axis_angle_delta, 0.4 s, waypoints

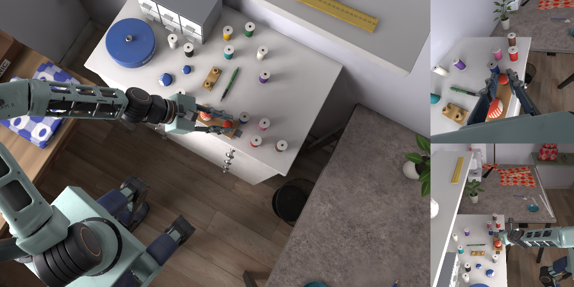R 515 -45 920, 51 -62 -60, -78 -63 -1, 27. Camera 319 -175 1851, 14 12 -98, 64 -77 0

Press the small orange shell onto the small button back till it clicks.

position: 0.1 0.0 -0.7; rotation: 0.63 0.78 0.03 0.6; gripper: 1.6
